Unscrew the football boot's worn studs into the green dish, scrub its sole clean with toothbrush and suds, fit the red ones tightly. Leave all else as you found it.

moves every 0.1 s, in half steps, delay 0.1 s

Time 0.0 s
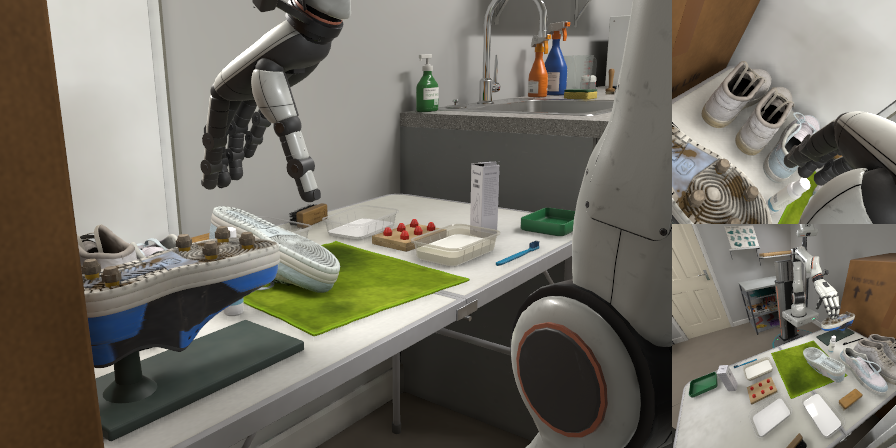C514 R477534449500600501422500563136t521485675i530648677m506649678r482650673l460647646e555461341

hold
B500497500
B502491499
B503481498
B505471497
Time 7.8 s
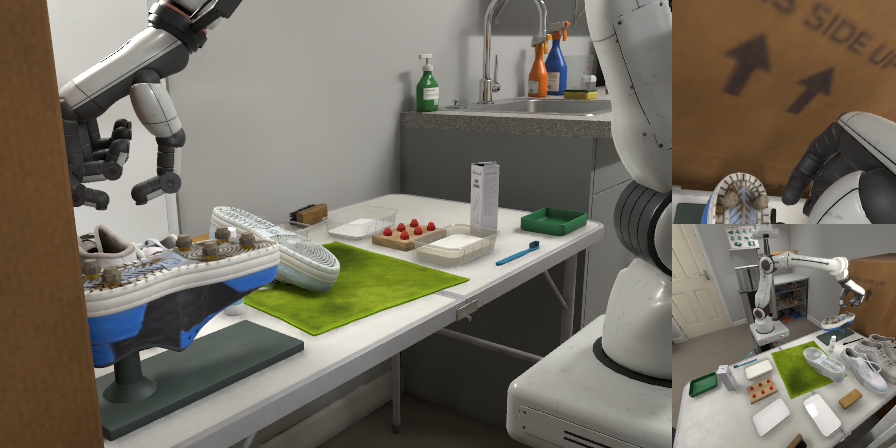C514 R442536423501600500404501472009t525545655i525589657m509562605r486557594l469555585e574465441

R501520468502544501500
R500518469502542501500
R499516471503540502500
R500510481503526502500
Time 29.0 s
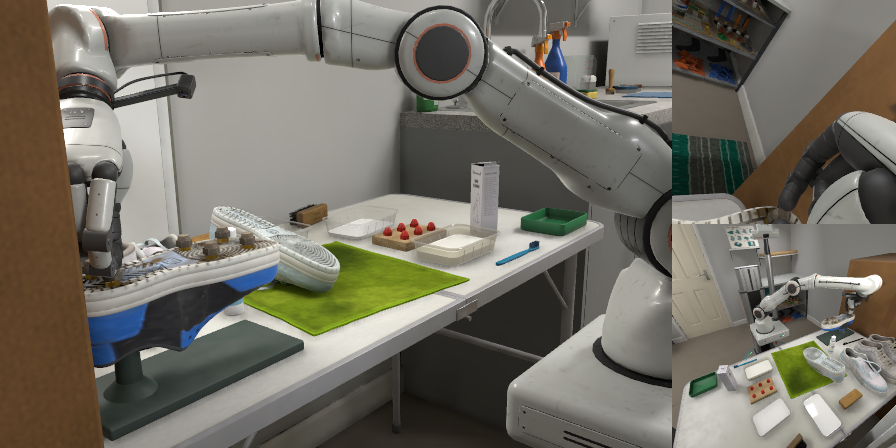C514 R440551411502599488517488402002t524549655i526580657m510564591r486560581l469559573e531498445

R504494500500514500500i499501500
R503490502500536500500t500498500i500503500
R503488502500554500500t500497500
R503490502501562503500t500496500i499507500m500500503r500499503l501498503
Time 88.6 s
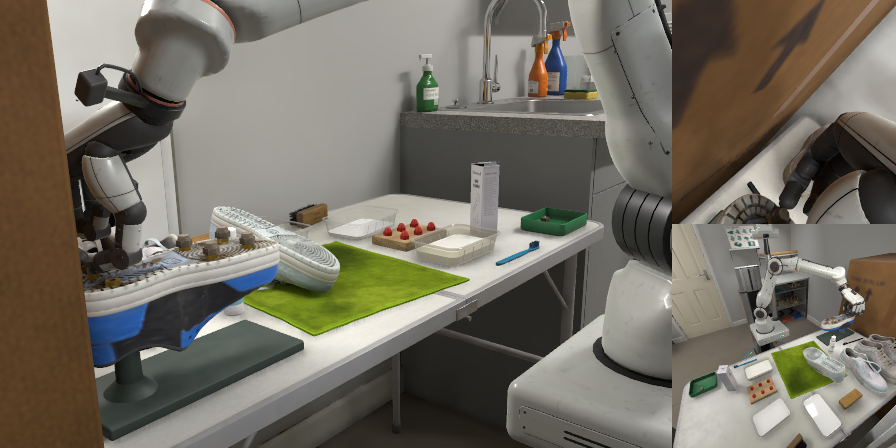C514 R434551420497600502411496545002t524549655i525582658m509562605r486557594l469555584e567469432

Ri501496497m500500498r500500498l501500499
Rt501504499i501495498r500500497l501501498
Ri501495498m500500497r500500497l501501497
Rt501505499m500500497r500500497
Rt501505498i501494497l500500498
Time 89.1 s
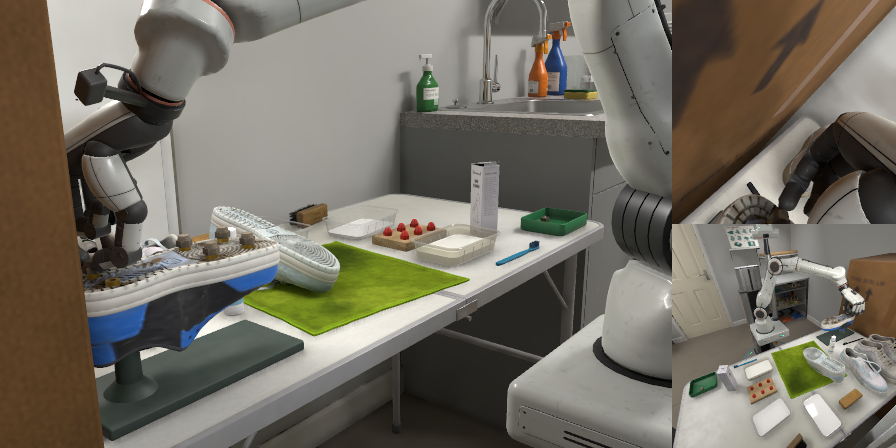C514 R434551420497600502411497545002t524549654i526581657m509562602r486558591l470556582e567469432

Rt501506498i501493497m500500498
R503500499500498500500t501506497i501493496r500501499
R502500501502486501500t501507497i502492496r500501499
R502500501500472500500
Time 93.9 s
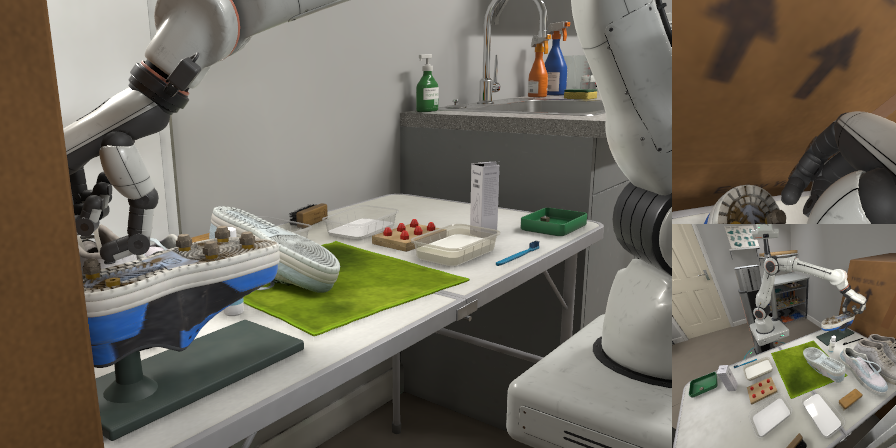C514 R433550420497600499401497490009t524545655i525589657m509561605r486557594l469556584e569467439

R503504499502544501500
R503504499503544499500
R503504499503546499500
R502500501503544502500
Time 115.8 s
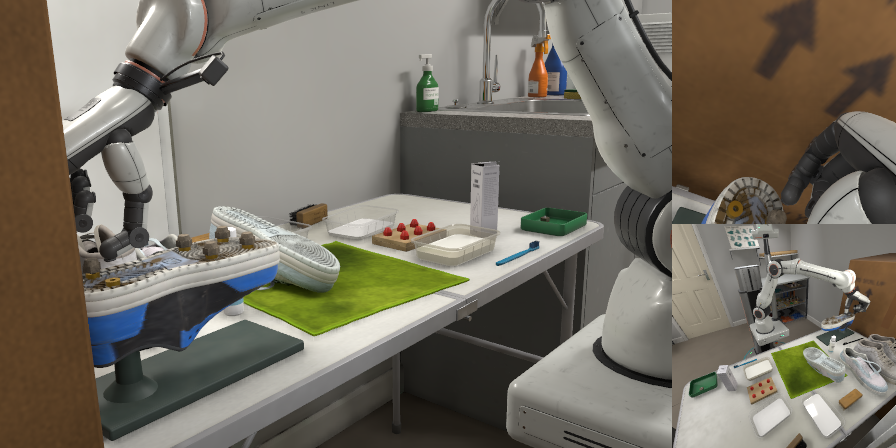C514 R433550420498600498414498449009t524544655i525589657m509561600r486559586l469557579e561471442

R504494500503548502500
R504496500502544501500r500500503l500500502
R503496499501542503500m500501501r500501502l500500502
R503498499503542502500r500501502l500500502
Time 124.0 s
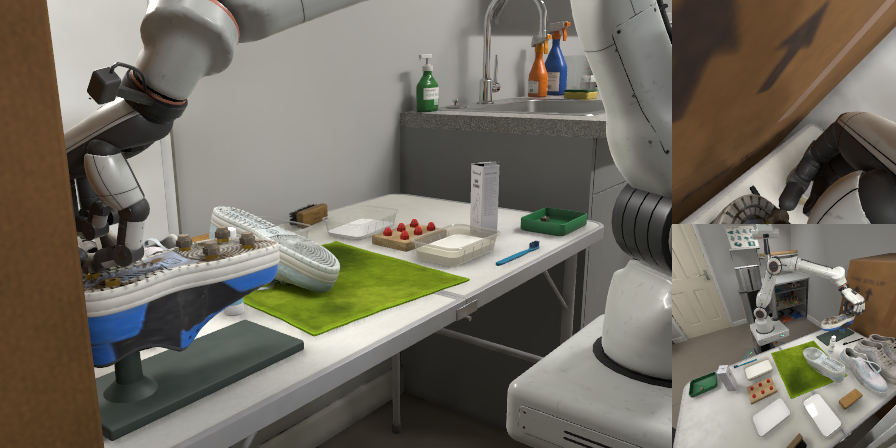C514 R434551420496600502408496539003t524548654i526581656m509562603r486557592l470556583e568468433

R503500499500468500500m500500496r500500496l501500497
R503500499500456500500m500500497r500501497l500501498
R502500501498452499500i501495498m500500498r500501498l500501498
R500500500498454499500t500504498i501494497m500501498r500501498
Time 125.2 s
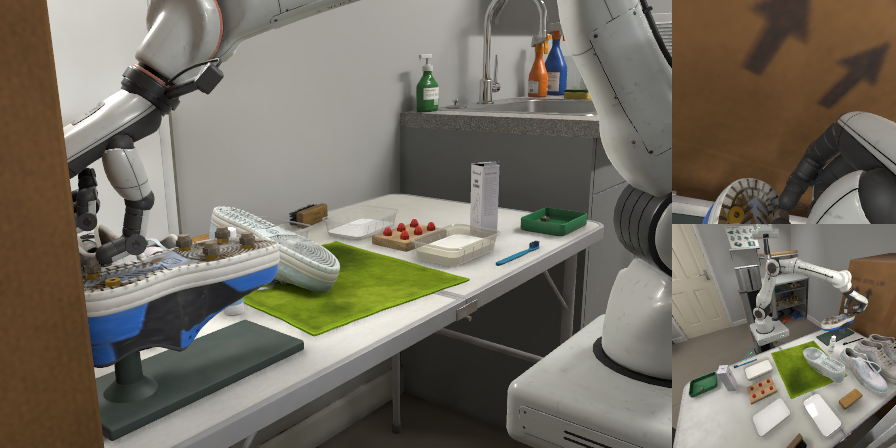C514 R433551420497600500411497454001t525549655i526581657m509563592r486559582l469558575e564470441

R501500498498438499500
R501500498497432498500
R501500498497424498500
R501500498499426497500
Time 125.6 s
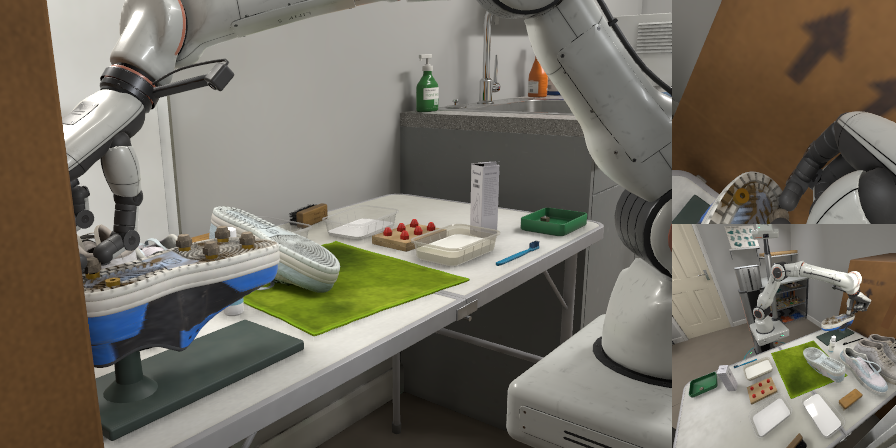C514 R433551419497600499442497419002t525549655i526581657m509564590r486561581l469559573e552477444

R503500499499434497500
R503500499499454497500
R503500499499480497500
hold
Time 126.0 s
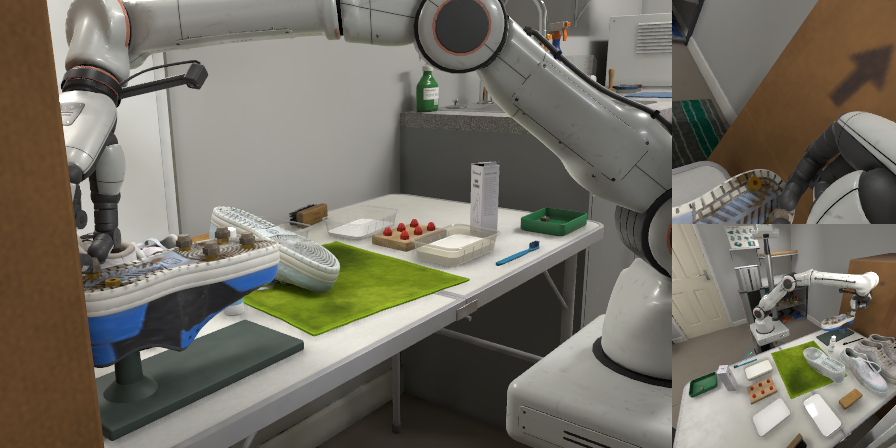C514 R433551419498600497488497401002t525549655i526581657m509564590r486561581l469559573e536493446

hold
Rt499507497i501493496r500500499l500500499
R503496502501504498500t500502499i501498499l500500499
R503494502500524500500t500499500i500501500r500500501l500500501
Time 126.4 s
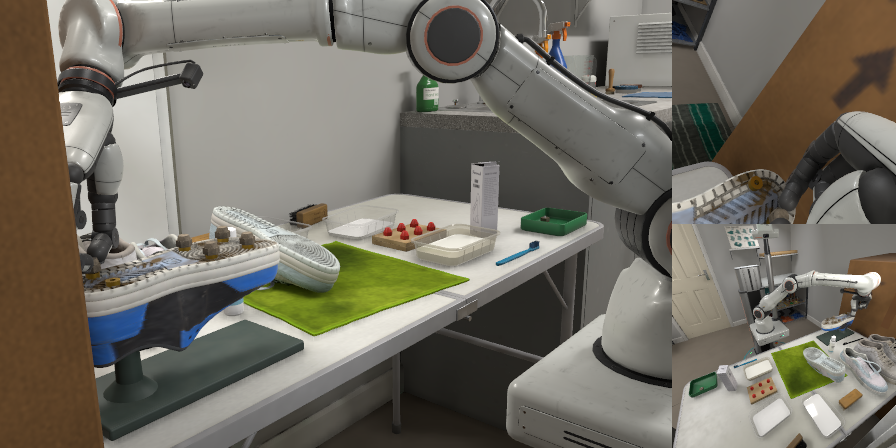C514 R433551419499600497487497401002t525549655i526581657m509564590r486561580l469559573e535493446

R503490502500546500500t500498500i500501500r500500501l500500501
R503488502502564501500t500498500i499502500
R502490504502574501500t500496500i499505500m500499502r500499502l501499501
R505492503501572503500i499506500m500499508r499500504l500500504
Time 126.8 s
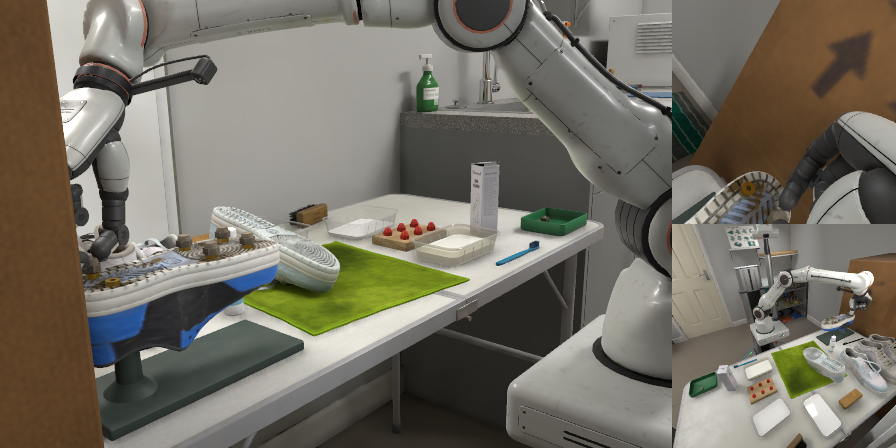C514 R433550419500600498458498409004t525547655i526582657m509564590r486561581l468559573e545483446

R505496503501568505500t500499500m500497510r500497508l501498506
R504496500502564504500m500499510r500499505l500499505
R503496502502558504500i500500499m500500503l502497505
R504496500502552504500m499500503r500500503l501498504
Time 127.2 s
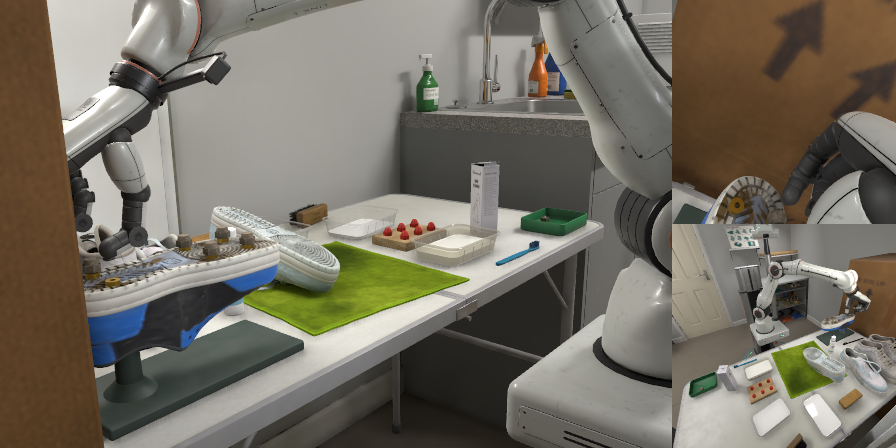C514 R433550420498600498419498442008t525545655i525588657m509561600r486558588l469557579e560472442

R504496500502548504500m499500503l501499504
R504496500502544501500r500500503
R503496499502540501500m500501503r500499502
R502498501503540502500r500499502
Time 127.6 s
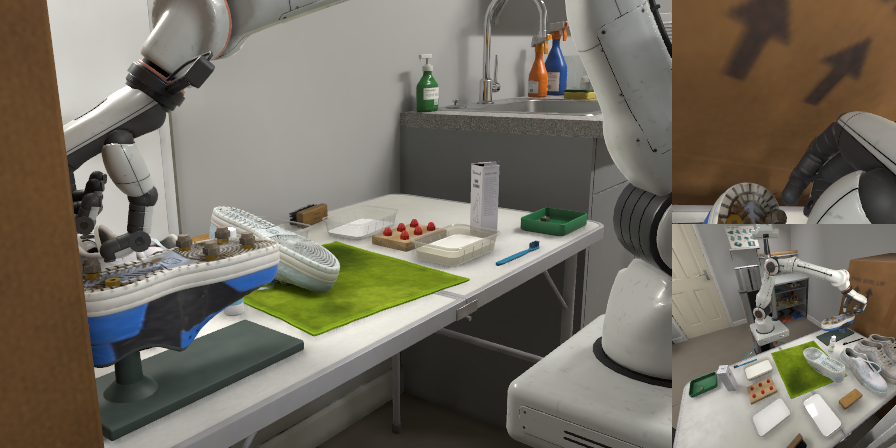C514 R433550420497600499402497478008t525545655i525589656m509561604r486559592l469556584e568468439

R503500499503540502500
R504502500502542501500r500499501
R504504500502544501500
R503504502503544499500
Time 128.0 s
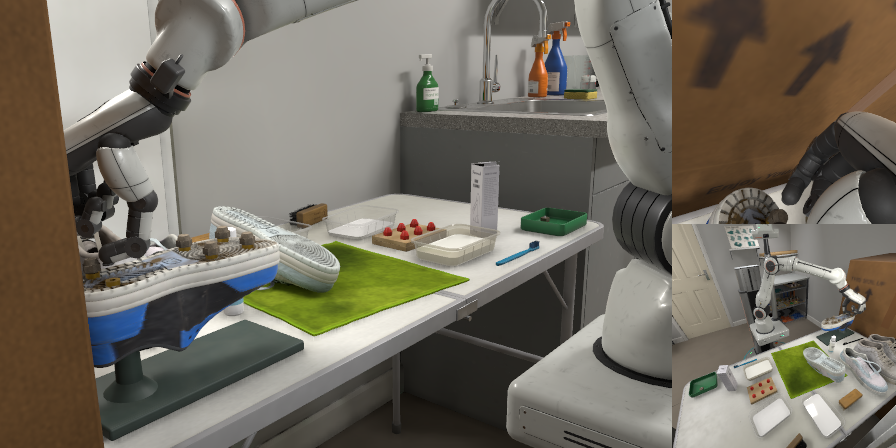C514 R434551420497600499400497509008t525545655i525589656m509562605r486557593l470556584e570467436

R502500501504540500500
R500498500503526502500
hold
hold
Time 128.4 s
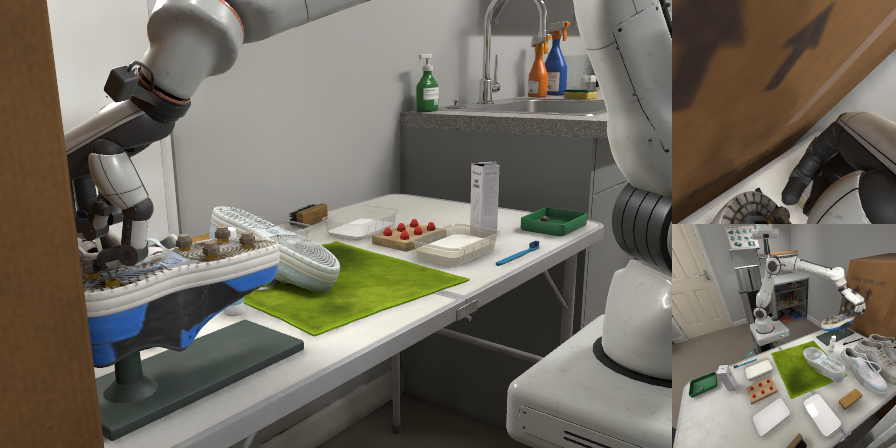C514 R434551420496600501405496532008t525545655i525589656m509562605r486557594l470556584e569468434

hold
Rt499503500i500497500
Rt500505500i501495500
Rt500504500
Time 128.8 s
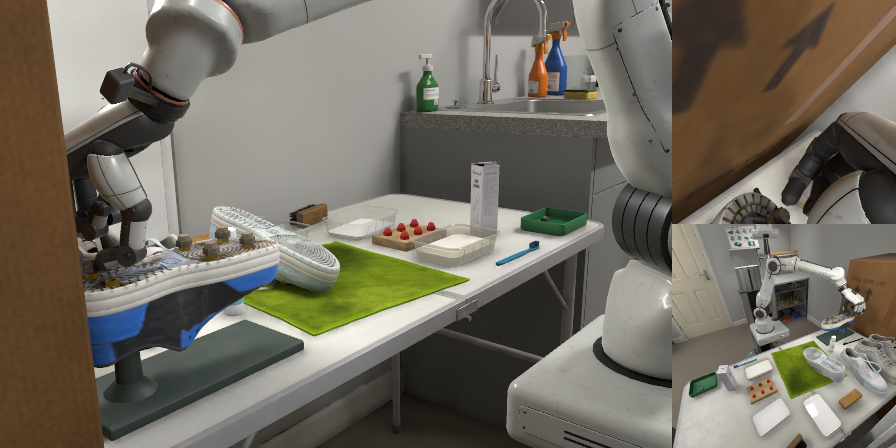C514 R434551420496600502406496533006t524547655i525587657m509562605r486557594l470556584e568468434

Rt500498500i500495500
Rt500498500i500495500
Ri500495500
Rt500501500i500499500
Rt500503499i500498498m500500499r500500499l501500499
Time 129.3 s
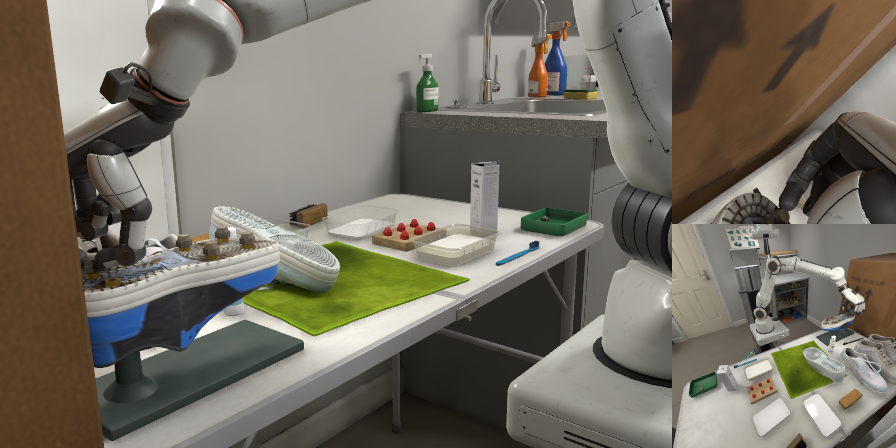C514 R433551420496600502406496532004t524547655i526581657m509562605r486557594l470556584e568468434

Rt501504498i501497497m500500496r500501497l501500497
Rt501504498i501496498m500500495r500500496l501500496
R502498501500496500500m500500495r500500496
R502498501500480500500t500504499m500500496r500501497l500501497
R503498499498464499500r499501497
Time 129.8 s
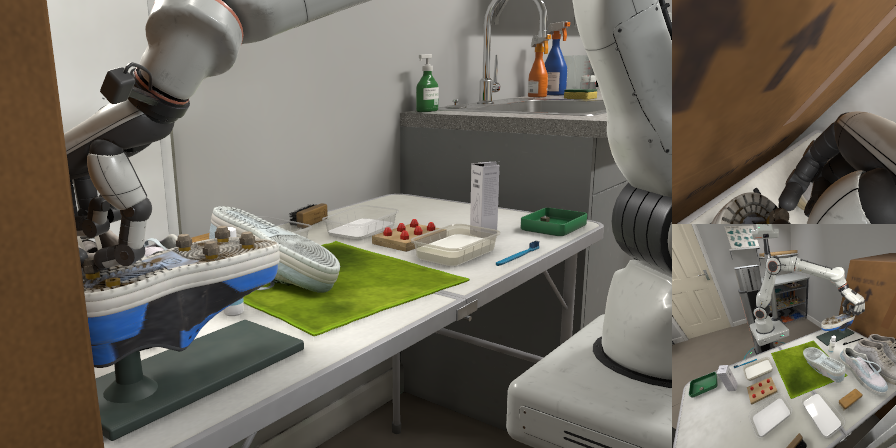C514 R434551420496600502404496529002t524548654i526581656m509562599r486557589l470556580e569468435

R502500501498456499500r499501498
R502500501500454500500
R500500500499456502500
R500500500497458501500t501504498m500500499r500501499
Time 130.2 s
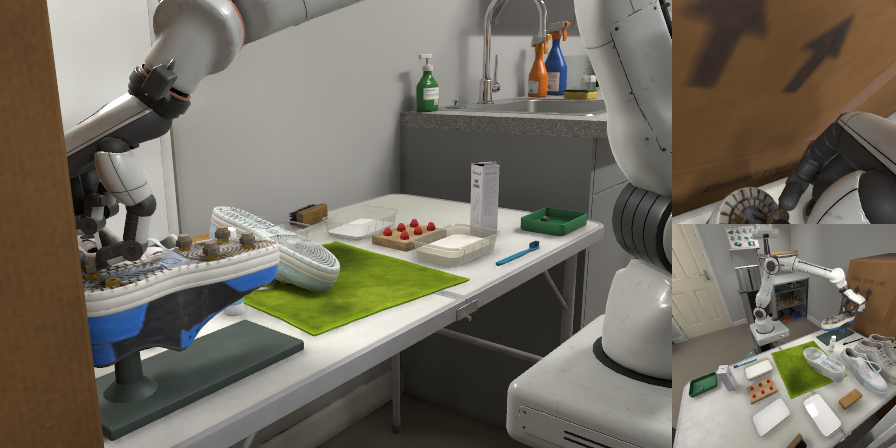C514 R433551420496600501400497497002t524549655i526581656m509562598r486558587l470557579e569467438

R502500501498458499500i500496498l500500499
R502500501498456499500t501506498i501495498m500500498r500501498
R502500501497454501500i501494498r500501498l501501498
R502500501497452501500t501507497m500501498r500501498l501501498
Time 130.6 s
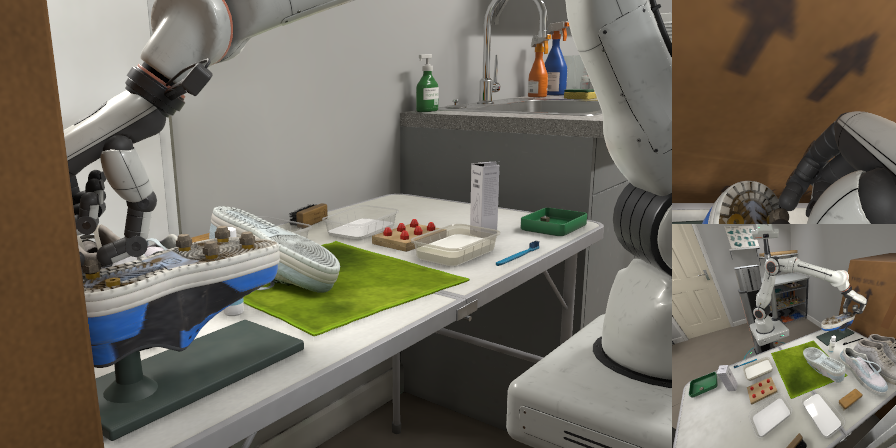C514 R433551420497600501405497469002t524548655i526581656m509562597r486559586l469557578e567468440

R501500498498446499500
R501500498498442499500t501508497i501492497m500501497r500501498l500500498
R501500498497434498500
R501500498497428498500t502509496i502492496m500500497r499501497l500501498
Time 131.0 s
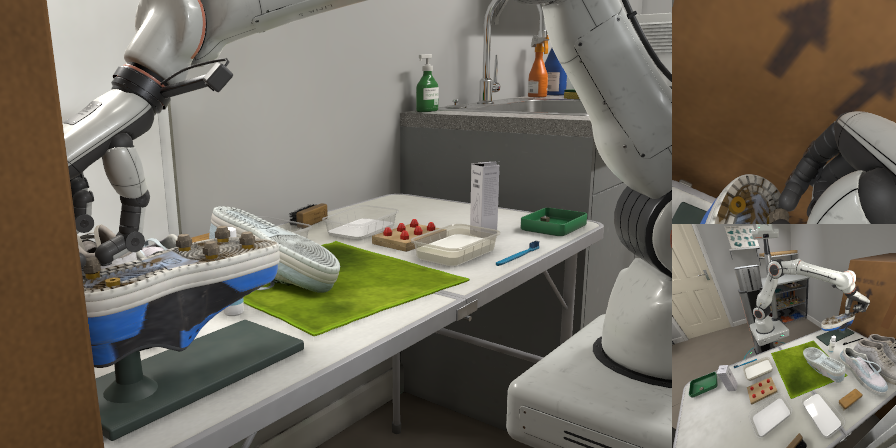C514 R433551419497600500425497434002t524549655i526581657m509563594r486559584l469558576e559473443

R501500498498426499500
R501500498498426499500t502510495i501492496m500501498r500501497l500501498
R503500499498434496500
R503500499498444496500
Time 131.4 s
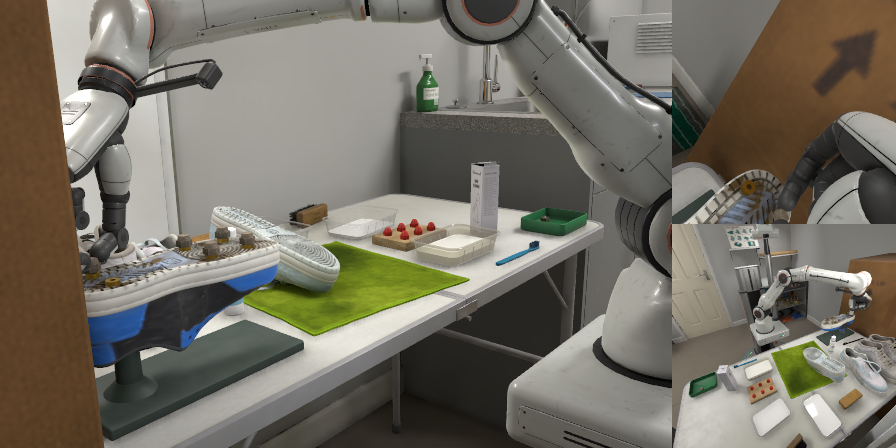C514 R433551419497600498470497405002t524548655i526580657m509564591r485561581l469559573e542485446

R503502499499466497500
hold
hold
R503500502t501508496i501494497m500500499
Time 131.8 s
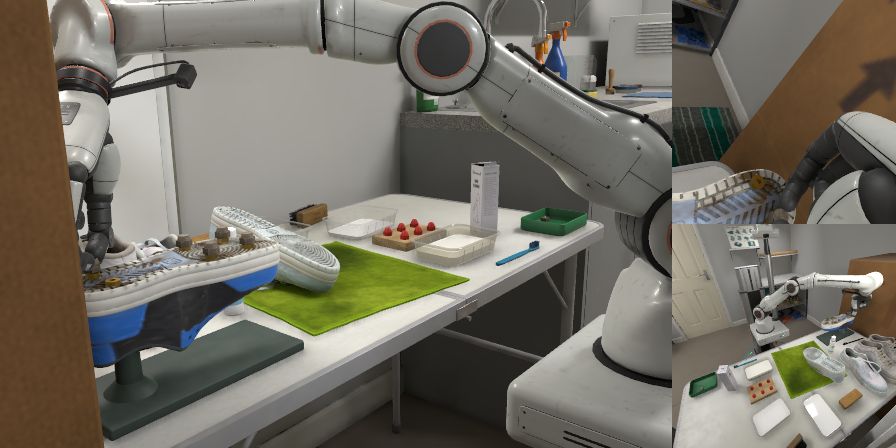C514 R433551419499600497496497400002t524548655i526580657m509564590r486561580l469559572e532497447

R503498502501502498500t501503499i501497499
R503494502501522498500t500499500i500501500m500500501
R503490502500542500500t500498500m500500501
R503490502499558502500t500497500i499502500
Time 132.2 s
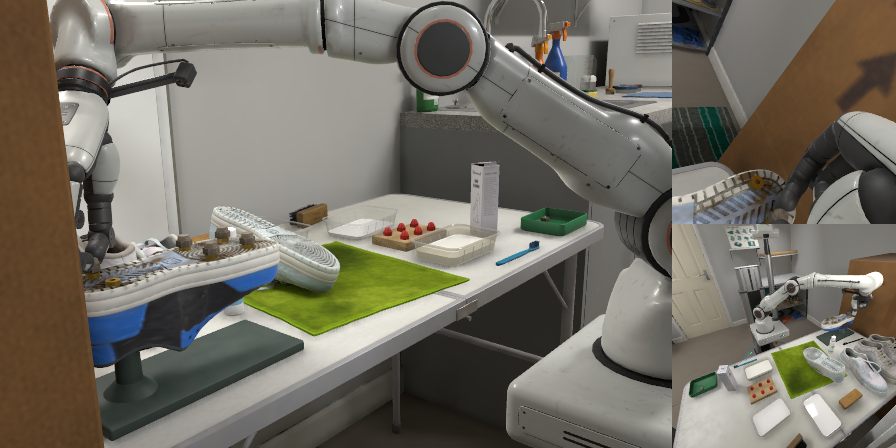C514 R433551419500600497490497401003t524548655i526580657m509564590r486561580l469559572e534495446

R503492502501570503500t500497500i499503500
R505494503501574503500t500497500i499506500m500501504r500499502l501497504
R505494503501576503500t500499500m500498510r500497509l501496505
R503496502502572504500m500498511r500498506l501498507
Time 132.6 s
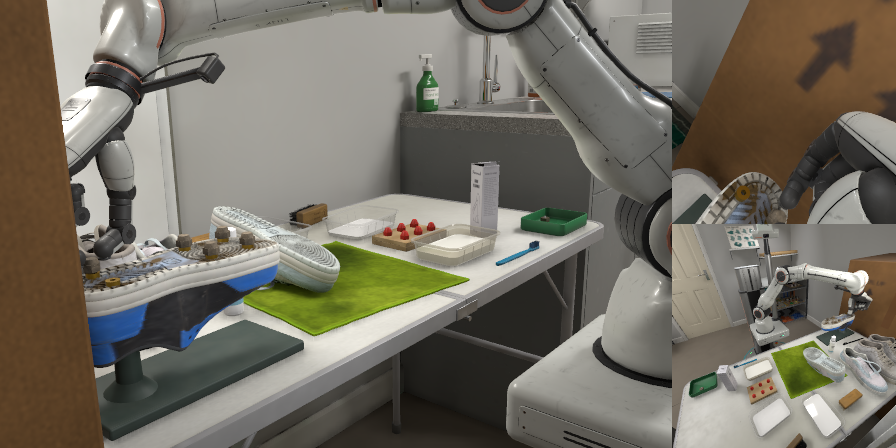C514 R433550420499600498438498422009t524545655i525586657m509564593r486560581l469557575e554475444

R504494500502566504500i500501500m500498508
R504496500502562504500m500499505r500500503l501500503
R504496500502554504500m500500503l501500502
R505496499502550504500r500500503l501500502
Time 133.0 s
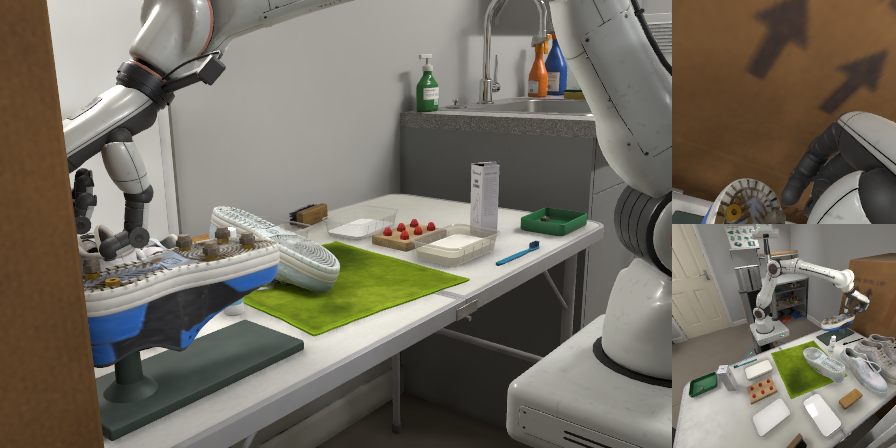C514 R433550420498600498411497455009t524545655i525588657m509561603r486558587l469556580e564470441

R504496500502548501500r500500503l500500503
R503496499502544501500r500500503
R503498499503544502500r500500503l500500502
R505500499503546502500r500499502
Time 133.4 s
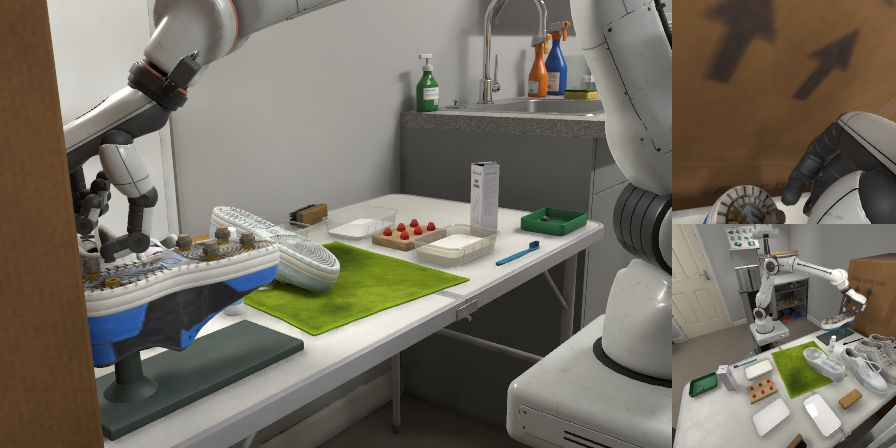C514 R433550420497600499400497493009t524545655i525588657m509562605r486558592l469556584e569467438

R505502499502550501500
R503504499503554499500
R503504499503556499500
R503502499503544502500
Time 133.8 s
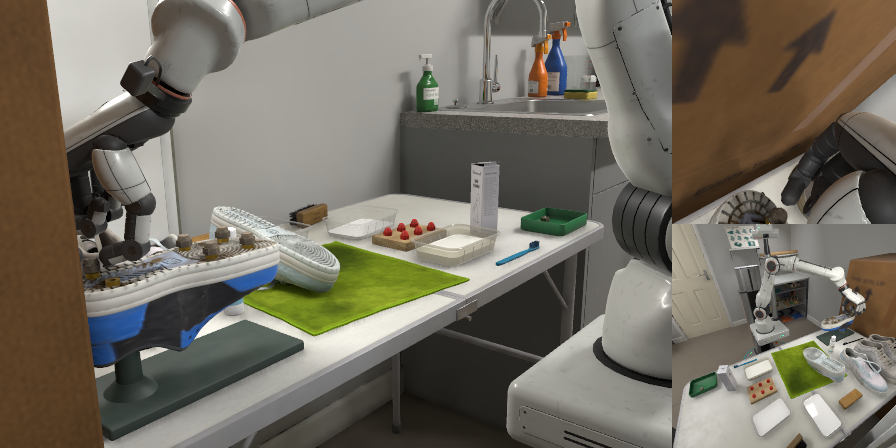C514 R434551420497600500404497527009t524545655i525588657m509562605r486557594l469556585e569468435

R502498501503522502500
hold
hold
hold
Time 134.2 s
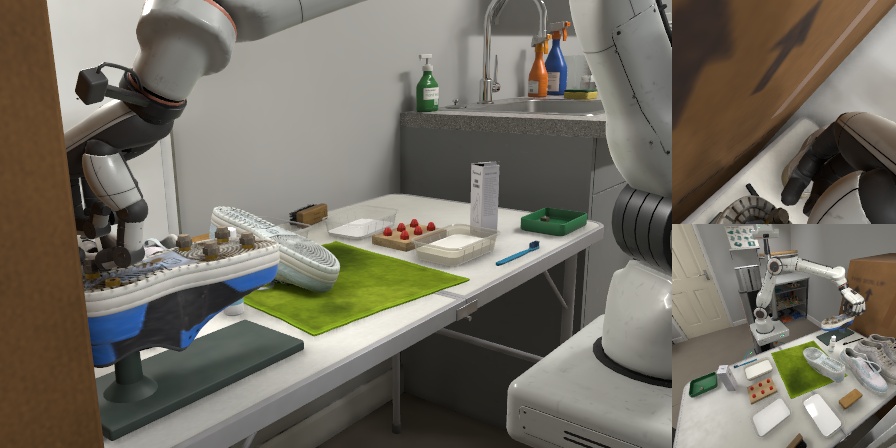C514 R434551420496600502411496545009t524545655i525588657m509562605r486557594l469556585e567469432

hold
Rt500503500i500497500
Rt500505500i500495500
Ri500495500
Rt501499500i501494500
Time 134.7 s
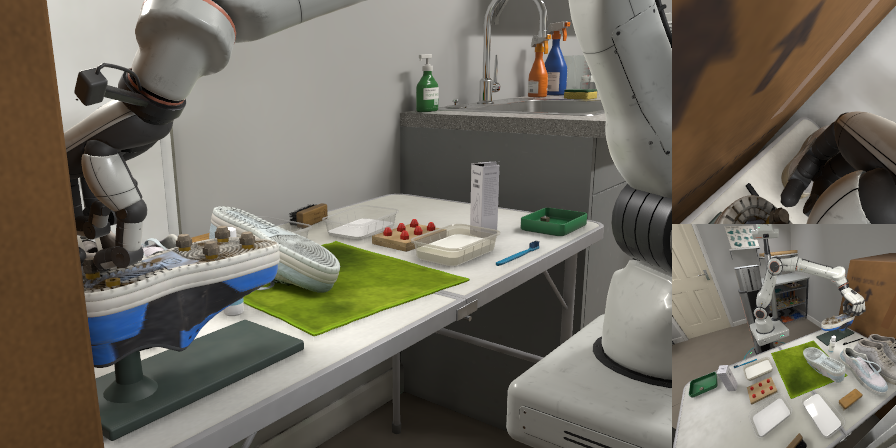C514 R434551420496600502411496545004t524547655i525585657m509562605r486557594l469556585e567469432

Ri501494500
Rt500499499i501494499m499500501
Rt500503498i500498498m499500500
Rt500505498i500497497m500500497r500500497l501500498
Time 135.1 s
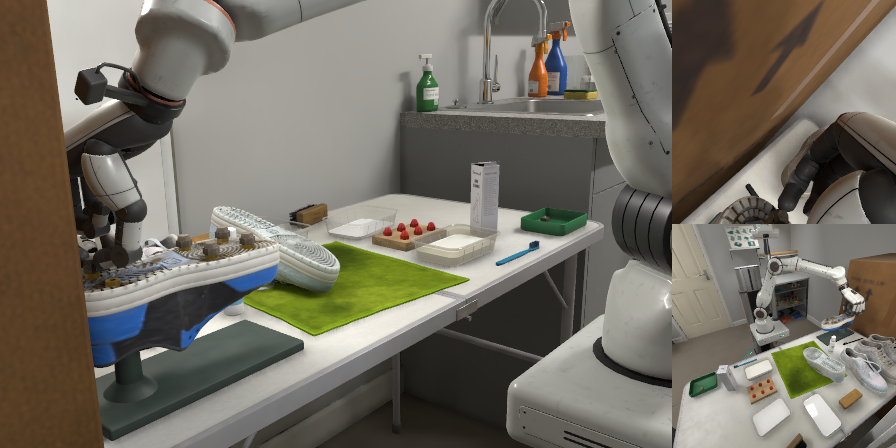C514 R434551420496600502411496545003t525546655i526580658m509562605r486557594l469556585e567469432

R503498499500496500500m500500496r500500496l501501496
R503498499500476500500t500505499i500496499m500500496r500500496
R503500499498456499500i501496499m500500496r500501497l500501497
R502500501498446499500r499501497
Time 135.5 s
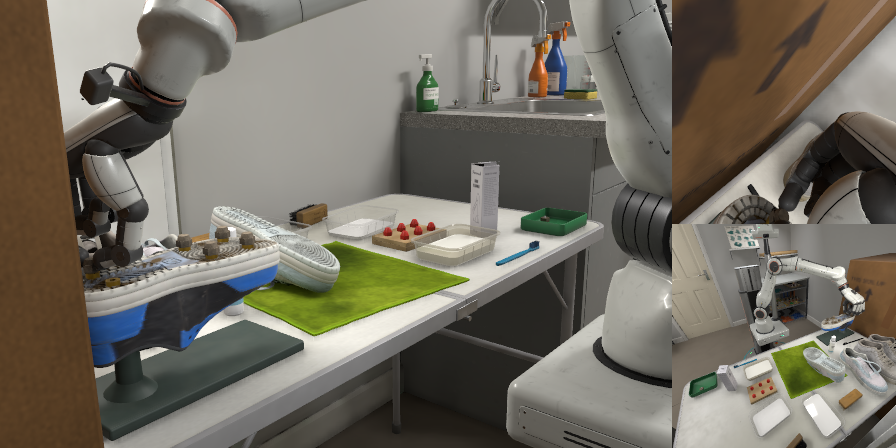C514 R434551420497600502406496534002t524548655i526581657m509562601r486557589l470557581e568468434

R502500501498448499500i501495498
R502500501499452502500
R503500499499456502500
R503500499497458501500
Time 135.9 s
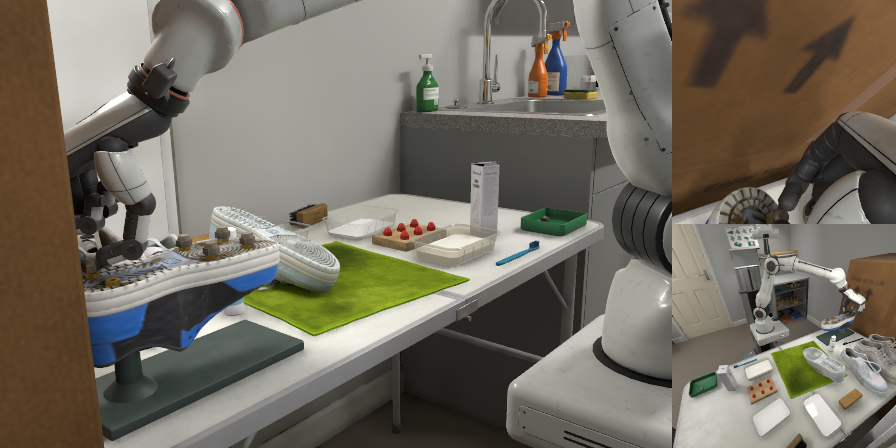C514 R433551420496600501400496496001t524549655i526581657m509562598r486558587l469557579e569467438

R502500501497458501500
R502502501498456499500
R503500499498454499500
R503500499497448501500
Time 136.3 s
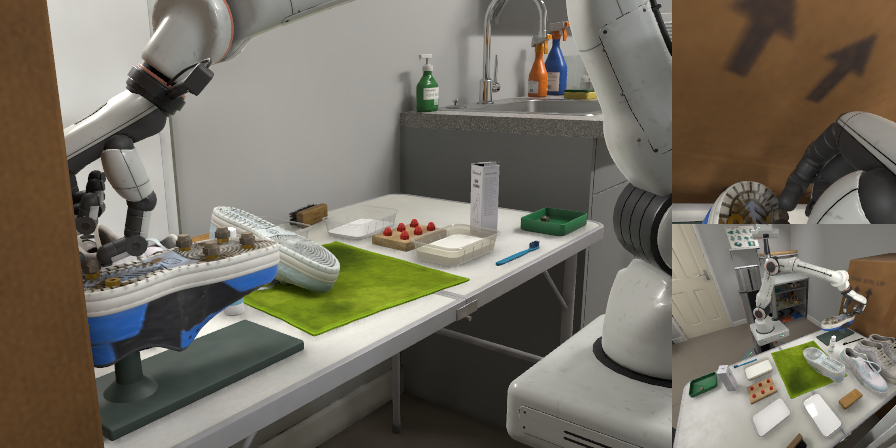C514 R433551420497600501407497465001t524549655i526581657m509562598r486558587l469557579e565469440

R503500499497444501500
R501500498498438499500
R501500498497432498500
R503500499497428498500
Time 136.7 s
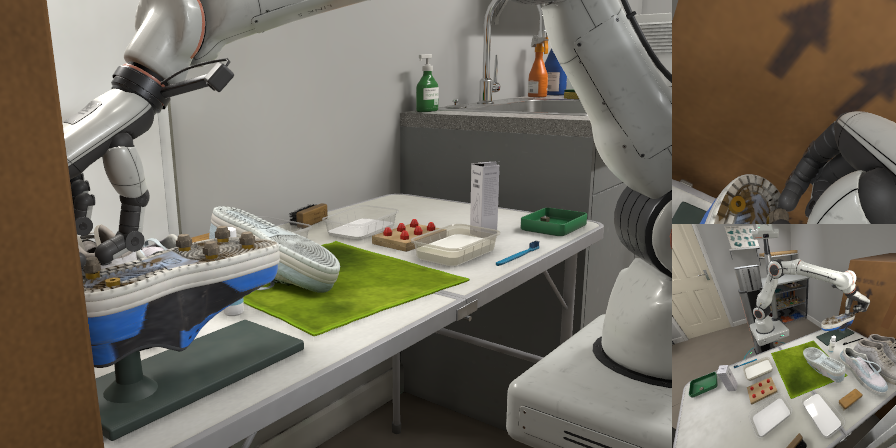C514 R433551419497600500426497433001t524548655i526581657m509562598r486558587l469557579e558473443

R503500499498426499500t502505498m500500498r500501499l501500499
R503500499499430497500
R503500499498440496500t502506497i501494497m500501497r500501498l501500498
R503500499498462496500
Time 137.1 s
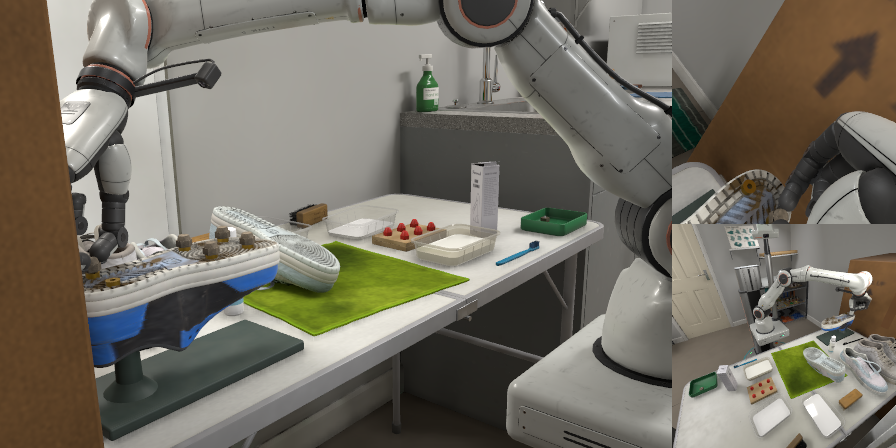C514 R433551419498600498477498403002t524548655i526581657m509562597r486559586l470557578e538490446

R504500500499486497500t501507497i501493497m500501498r500501497l500501498
hold
Rt502508496i502492496m500500497r500501497l500501498
Rt502507497i501494497m500500498
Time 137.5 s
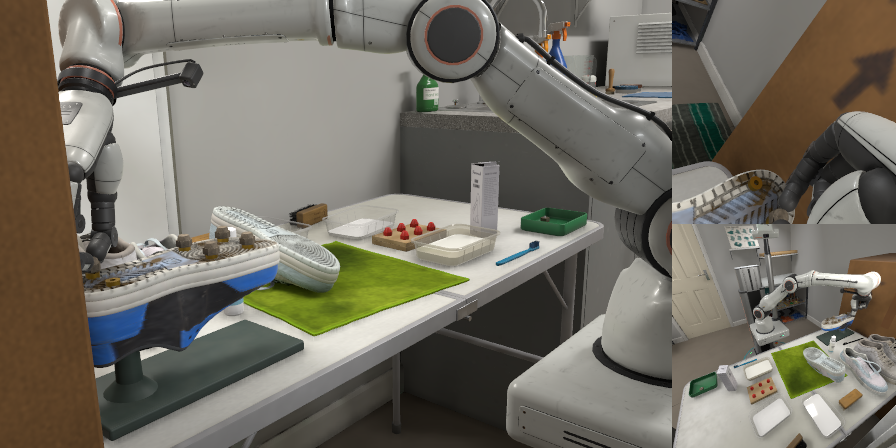C514 R433551419499600497488497401002t524548655i526580657m509563594r486559584l469558576e535493447

Rt501503499i500498499m500500501r499500500l501500500
R503498502500502500500t500499500i499500500r500499502l500500501
R503494502500522500500i500501500
R503490502500548500500t501497500i500502500
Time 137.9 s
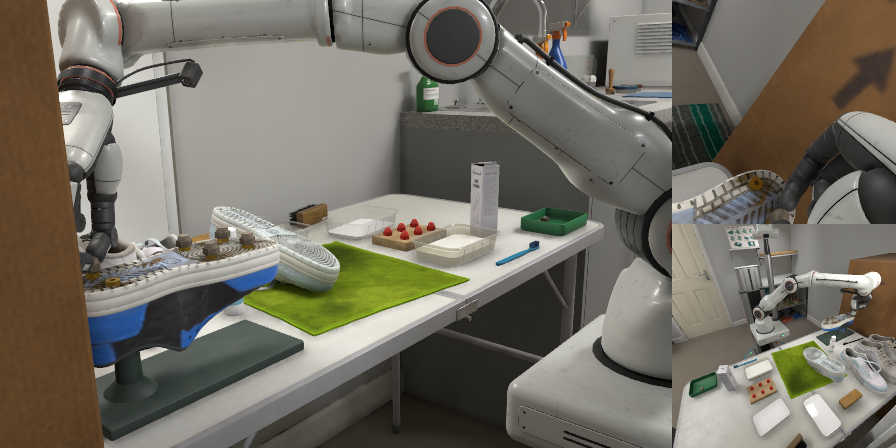C514 R433551419500600497485497401002t524548655i526581657m509563594r486559584l469558576e537491446

R503488502502566501500t500497500i499503500
R503490502501574503500t500495500i499506500m500500501r500500501l501499501
R503494502501574503500t500498500m500500503r500500503l500500502
R503496502501570503500t501500500l500499502
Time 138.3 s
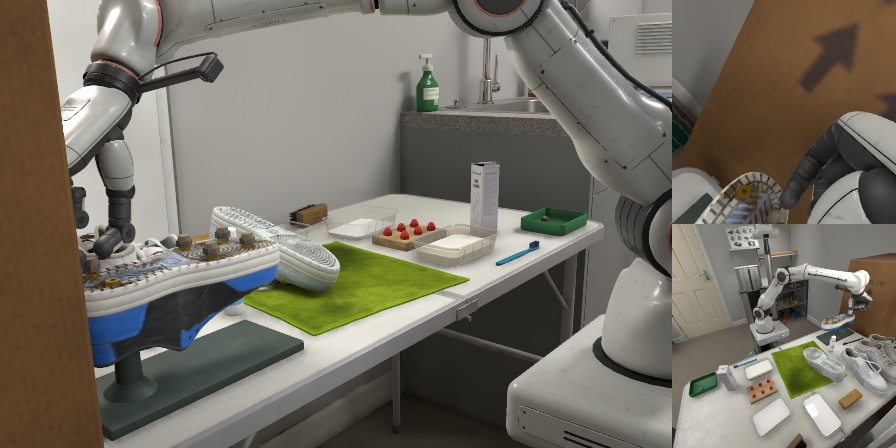C514 R433550419500600498446498416008t524545655i525585657m509563595r486559584l469558576e550479445

R504496500502564504500m500500503r500500503l500500502
R504494500502560504500m500500503r500500503l500500502
R505494499502554504500t500501500m500500503r500500503l501500502
R504496500502548504500m500500503r500500503l500500502
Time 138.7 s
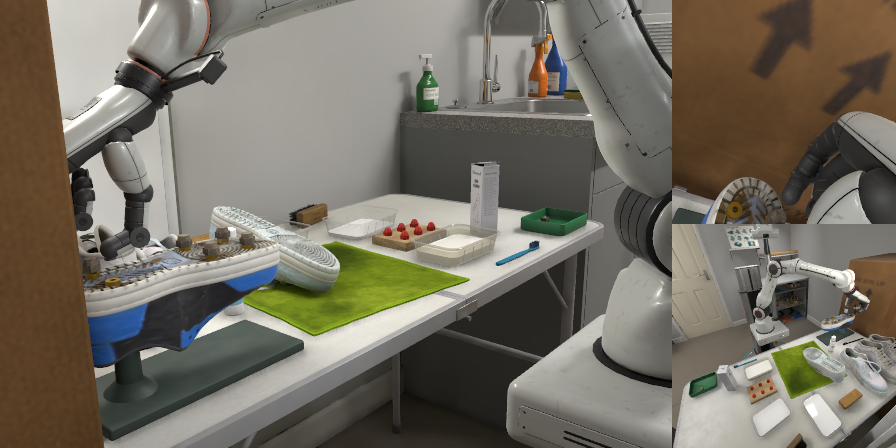C514 R433550420498600498412498452010t525545655i525588657m509563599r486559588l469558579e563470441

R503496499502544504500m500500503r500500503l500500502
R503496499502542501500m500500503l500500502
R503498499502542501500m499500503r500499502
R503500499503542502500l501499501
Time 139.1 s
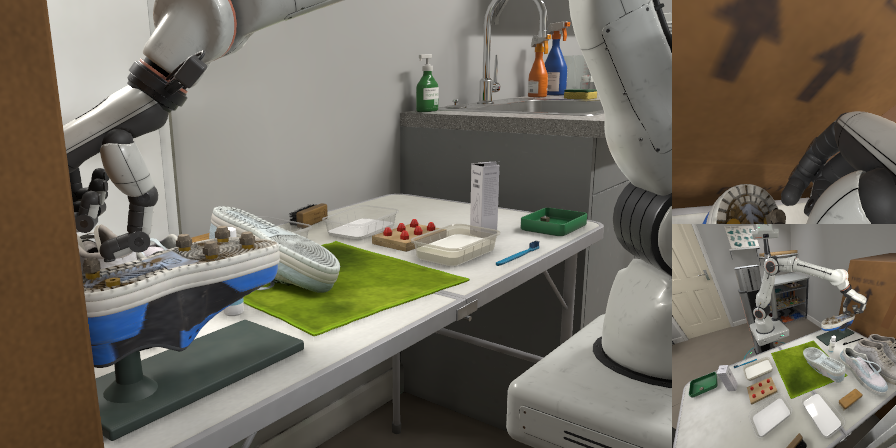C514 R433550420497600499401497484009t525545655i525588657m509563602r486559592l469558582e569468439

R504502498502544501500m500499502r500499501l501499501
R505504499502546501500
R504504500503548499500l501499501
R503502499503546499500
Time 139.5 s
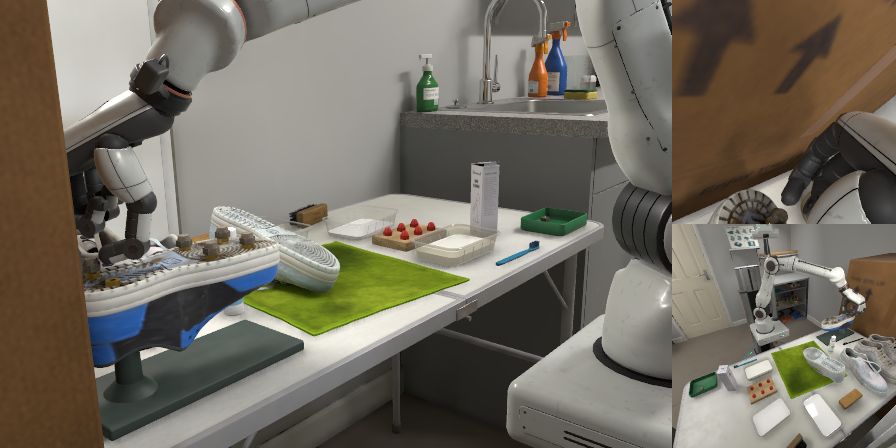C514 R434551420497600500402497522008t525545655i525588657m509561605r486557594l469556583e569467435

R500500500503530502500
hold
R503498499503502499500
R503498499
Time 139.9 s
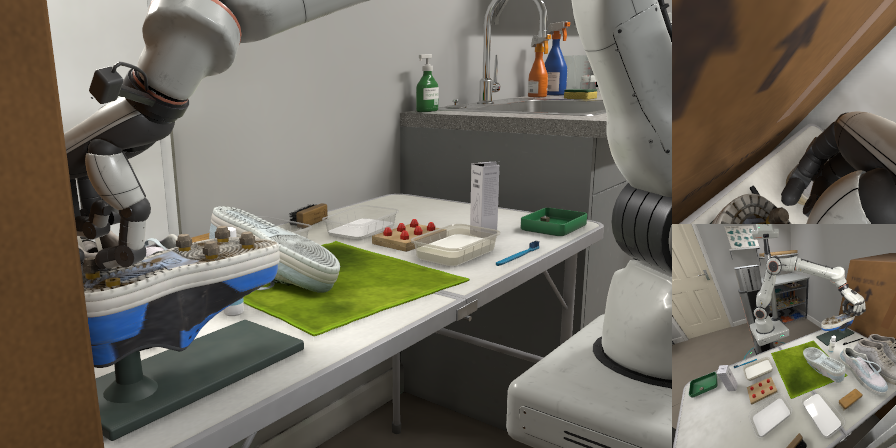C514 R434551420496600502408496539008t525545655i525588657m509561605r486557594l470556584e568468433

R503498499500500500500
R502498501
Rt500502500i501497500
Rt500505500i501494500
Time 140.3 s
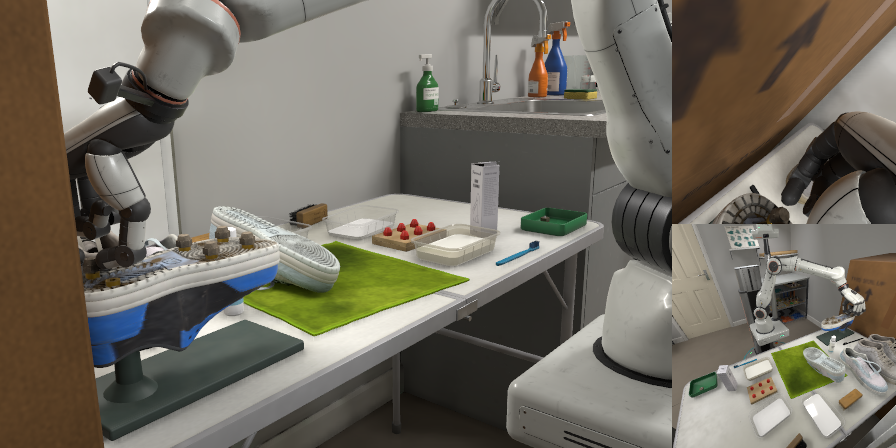C514 R434551420496600502408496539008t525545655i525588657m509561605r486557594l470556584e568468433

hold
Rt500499500i500494500
Rt500499499i500499499
Rt500503498i500496497m500500499r500500499l500500499
R503498499500498500500m500500496r500500496l500500497
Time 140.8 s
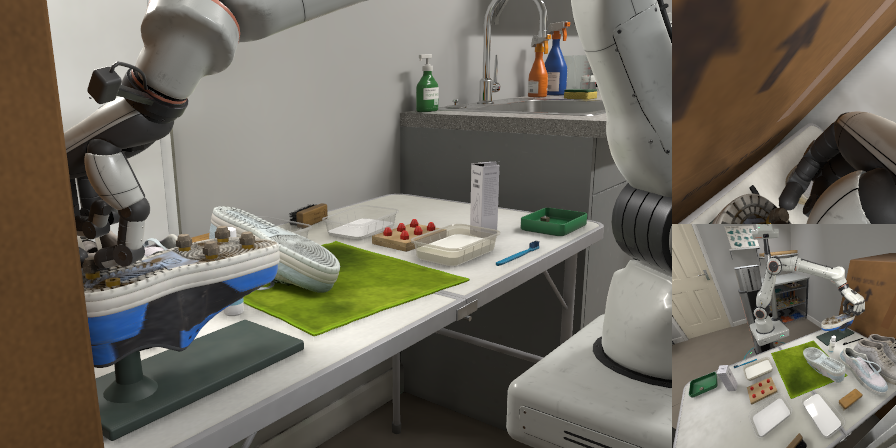C514 R434551420496600502408496539004t524547654i526583657m509561605r486557594l470556584e568468433

R503498499500480500500m500500495l501500496
R502500501498458499500m500500495r500500496l501501496
R502500501498448499500i501496499m500500495r500500496l501501497
R500500500500448500500m500500496r500500496l500501497
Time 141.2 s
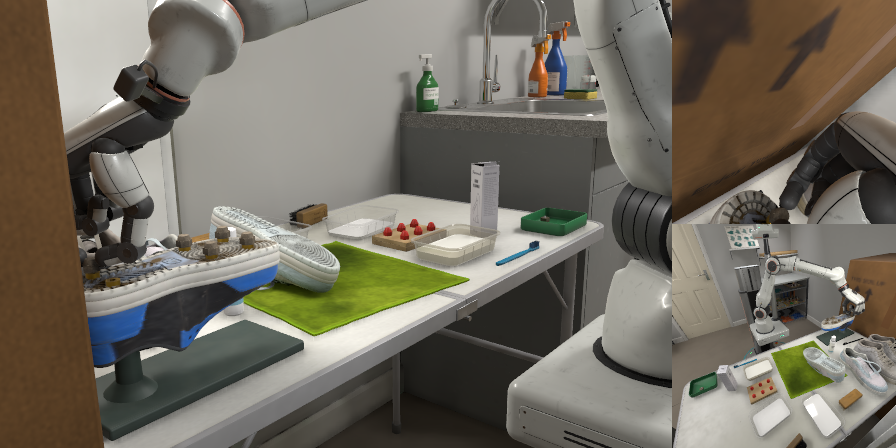C514 R434551420497600501402497519002t524549654i526582656m509562599r486557589l470557579e569468435

R500500500499454502500m500501497r500501497l500501497
R502500501497456501500t501503499r499502498l500500499
R503500499497456501500i500497499
R503500499497454501500m500500501r499501500l500500501
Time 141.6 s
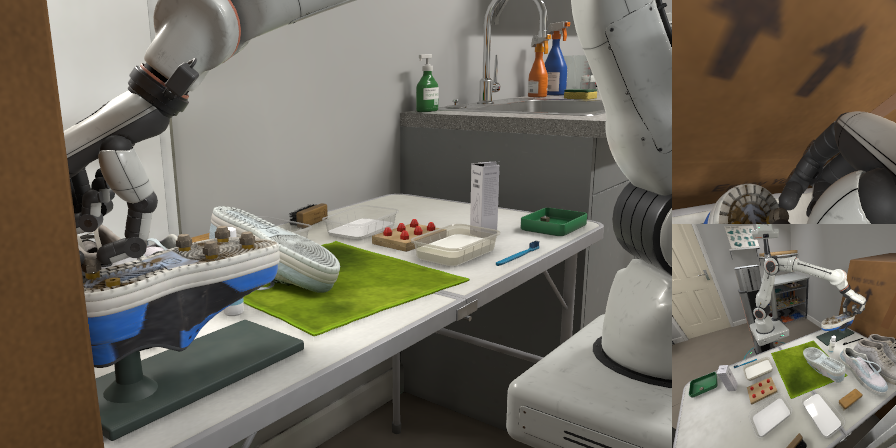C514 R433551420497600501401497484002t524548654i526582656m509563595r486558585l470557577e569467438

R503500499498452499500m500500502r500500501
R501500498498450499500l501500501
R501500498497444501500r500500501
R501500498497440501500
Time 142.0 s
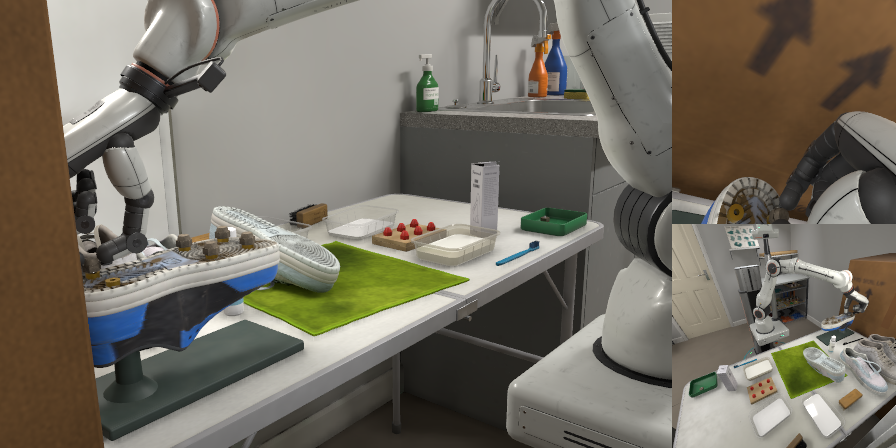C514 R433551420497600500417497445002t524549654i526582657m509562597r486558586l470557578e562471442

R501500498498432499500
R501500498497424498500t501505498i501495498r500500499
R501500498497424498500m500500499l500500499
R504500498497432498500
